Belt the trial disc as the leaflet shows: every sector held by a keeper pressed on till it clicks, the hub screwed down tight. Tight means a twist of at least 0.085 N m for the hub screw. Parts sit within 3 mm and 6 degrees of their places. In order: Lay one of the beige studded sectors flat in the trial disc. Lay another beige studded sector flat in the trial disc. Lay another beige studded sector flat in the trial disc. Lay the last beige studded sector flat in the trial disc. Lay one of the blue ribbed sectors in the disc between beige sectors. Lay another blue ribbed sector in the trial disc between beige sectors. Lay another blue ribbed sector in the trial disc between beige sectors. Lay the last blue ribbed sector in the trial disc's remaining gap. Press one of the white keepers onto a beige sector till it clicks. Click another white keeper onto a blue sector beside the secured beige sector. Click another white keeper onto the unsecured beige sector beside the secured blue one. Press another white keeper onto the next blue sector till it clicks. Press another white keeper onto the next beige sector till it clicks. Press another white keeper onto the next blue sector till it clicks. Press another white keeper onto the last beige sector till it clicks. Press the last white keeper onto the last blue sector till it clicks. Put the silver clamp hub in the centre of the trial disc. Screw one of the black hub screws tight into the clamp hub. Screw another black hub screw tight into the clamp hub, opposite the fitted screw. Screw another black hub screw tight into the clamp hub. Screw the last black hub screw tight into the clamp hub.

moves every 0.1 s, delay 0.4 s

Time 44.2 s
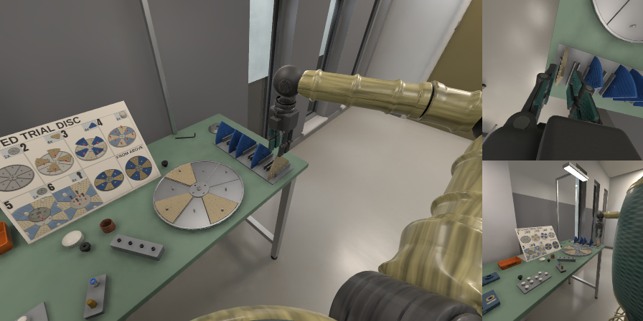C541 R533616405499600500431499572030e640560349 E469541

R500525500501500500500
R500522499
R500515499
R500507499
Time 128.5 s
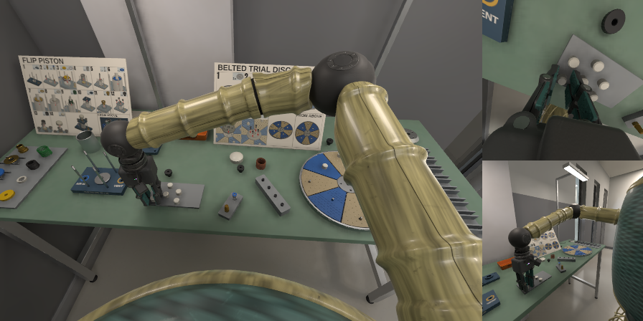C547 R431642347500600500599500514024e546551347 E517547

R500500500500500500476
hold
hold
hold
R500495500
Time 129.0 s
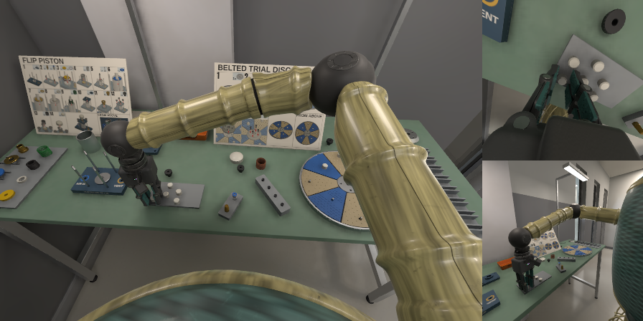C547 R431642348500600500599500514015e546551347 E517547

R500487500
R506479501e510492499
R517474502
R533479504
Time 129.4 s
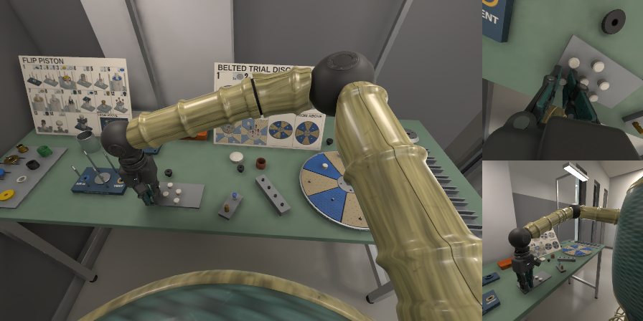C547 R431641347500600500599500514014e546551347 E517547

R549489506e549491497
R560497508e559498496
R564500509e561499493
R564500508e561496489
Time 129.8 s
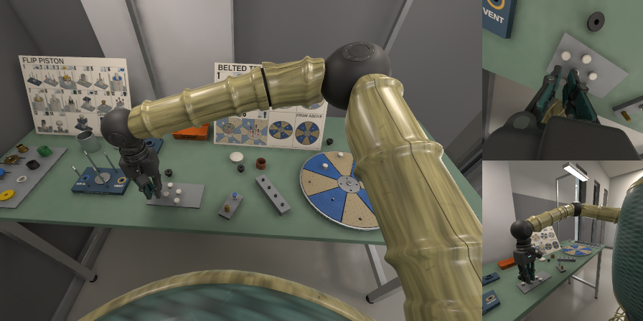C547 R441632349500600501599500514014e555545346 E517547

R563501507e560496486
R563501508e560497483
R563500508e558500481
R564500508e557501478
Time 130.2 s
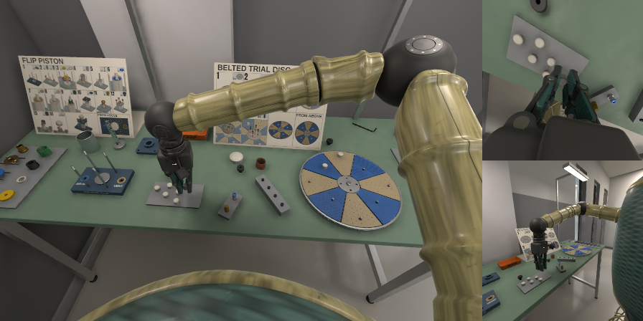C547 R468631352499600501599501514014e581543343 E517547

R564500508e555501475
R563500508e554501472
R563500508e553501469
R563500508e551502467
